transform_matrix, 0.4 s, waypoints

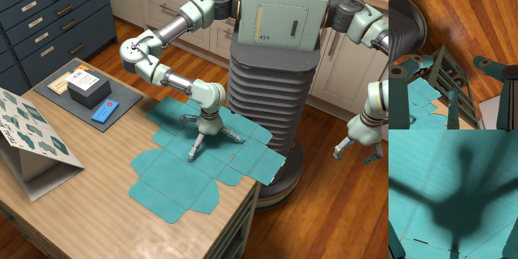R 403 -186 -8, 2 0 -100, -90 43 -2, 142, tips 0 -111 126, 103 54 123, -99 60 124. L 483 262 150, 0 0 -100, 50 87 0, 73, tips 0 45 146, 39 -22 147, -39 -22 147. Base. Camera 1199 -72 1031, -63 -13 -77, -19 98 -1
right matrix: -0.428 -0.904 0.017 0.403 -0.904 0.428 -0.002 -0.186 -0.005 -0.016 -1.000 -0.008; gripper: 0.142; thumb: 0.000 -0.111 0.126; index: 0.103 0.054 0.123; middle: -0.099 0.060 0.124
left matrix: -0.867 0.499 0.001 0.483 0.499 0.867 -0.001 0.262 -0.002 -0.001 -1.000 0.150; gripper: 0.073; thumb: 0.000 0.045 0.146; index: 0.039 -0.022 0.147; middle: -0.039 -0.022 0.147
base: 0.000 0.000 0.000

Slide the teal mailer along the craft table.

right matrix: -0.437 -0.900 -0.001 0.389 -0.900 0.437 0.003 -0.186 -0.003 0.002 -1.000 -0.026; thumb: 0.000 -0.111 0.128; index: 0.089 0.065 0.129; middle: -0.098 0.047 0.130
left matrix: -0.867 0.498 -0.005 0.483 0.498 0.867 0.000 0.261 0.005 -0.003 -1.000 0.150; gripper: 0.074; thumb: 0.000 0.045 0.147
base: 0.000 0.000 0.001
